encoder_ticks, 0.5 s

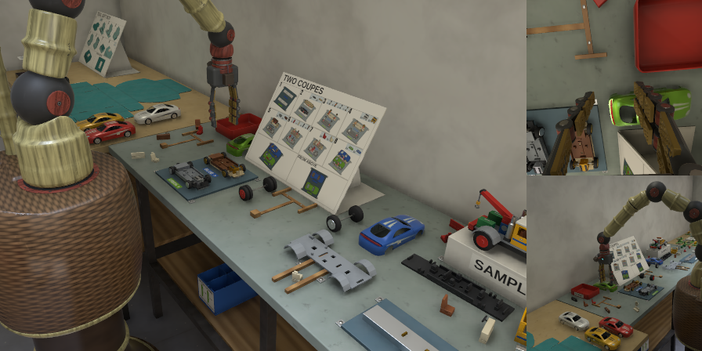R joints -18 20 31 84 0 46 110, 603 181 99, -1 -1 -100, 100 -4 -1, 61. Torso joints 192. Base. Camera -157 -1096 647, 52 72 -46, 81 -58 1
1848,2274,2404,3000,2044,2568,3300,61,192,0,0,2048

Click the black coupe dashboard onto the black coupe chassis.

1761,2474,2309,2770,2053,2688,3411,61,192,0,0,2048
